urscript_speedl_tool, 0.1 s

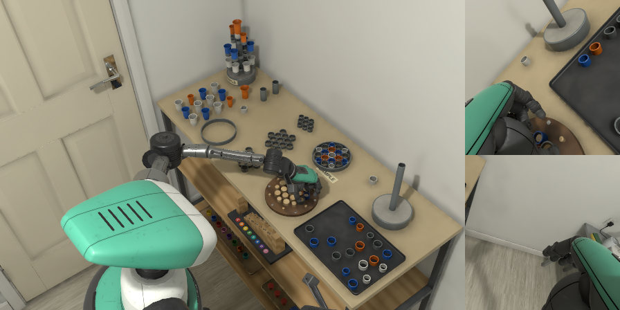R 187 1133 508, 0 100 0, 97 0 23, 96, tips 15 -12 123, 21 106 124, 4 106 125, -13 107 122, -28 104 102. L 138 1332 1099, 3 100 0, -94 2 -33, 26, tips 14 -18 125, 15 -75 126, 6 -43 74, -10 -40 65, -21 -39 59. Base. Camera 1395, -6 71 70, 100 8 0

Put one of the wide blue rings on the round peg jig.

speedl(in_tool([0.000, 0.000, 0.000, 0.00, 0.00, 0.00]), a=5) # right
rq_move(0) # right
set_thumb([0.000, 0.000, 0.000]) # right
set_index([0.000, 0.000, 0.000]) # right
set_middle([0.000, 0.000, 0.000]) # right
set_ring([0.000, 0.000, 0.000]) # right
set_little([0.000, 0.000, 0.000]) # right
speedl(in_tool([0.208, -0.013, 0.002, 0.00, 0.00, 0.00]), a=5) # left
rq_move(186) # left
set_thumb([0.000, 0.000, 0.000]) # left
set_index([0.000, 0.000, 0.000]) # left
set_middle([0.000, 0.000, 0.000]) # left
set_ring([0.000, 0.000, 0.000]) # left
set_little([0.000, 0.000, 0.000]) # left
set_base([0.000, 0.000, 0.00])
